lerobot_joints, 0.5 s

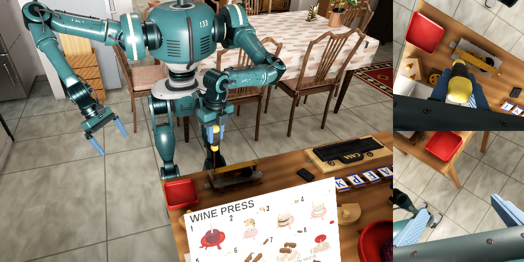R joints 3 111 -40 127 -71 20 -35, 338 -351 178, 36 36 -86, 71 -70 0, 110. L joints 75 7 -71 78 70 -104 82, 490 -11 240, 2 1 -100, -27 96 1, 29. Torso joints 439. Base. Camera 1154 -261 816, -76 21 -61, 28 96 -1
{"right_j1.pos": 2.6, "right_j2.pos": 111.4, "right_j3.pos": -39.7, "right_j4.pos": 127.2, "right_j5.pos": -70.5, "right_j6.pos": 19.7, "right_j7.pos": -34.8, "right_grip.pos": 100, "left_j1.pos": 75.4, "left_j2.pos": 6.9, "left_j3.pos": -70.5, "left_j4.pos": 78.0, "left_j5.pos": 70.3, "left_j6.pos": -104.0, "left_j7.pos": 81.8, "left_grip.pos": 27, "t1.pos": 439.3, "forward.pos": 0.0, "left.pos": 0.0, "turn_left.pos": 0.0}

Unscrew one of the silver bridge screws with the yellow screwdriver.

{"right_j1.pos": 3.0, "right_j2.pos": 111.8, "right_j3.pos": -40.0, "right_j4.pos": 127.5, "right_j5.pos": -70.2, "right_j6.pos": 19.6, "right_j7.pos": -35.0, "right_grip.pos": 100, "left_j1.pos": 77.1, "left_j2.pos": 7.8, "left_j3.pos": -71.3, "left_j4.pos": 78.9, "left_j5.pos": 72.6, "left_j6.pos": -103.6, "left_j7.pos": 86.6, "left_grip.pos": 0, "t1.pos": 438.1, "forward.pos": -0.1, "left.pos": 0.2, "turn_left.pos": 0.0}
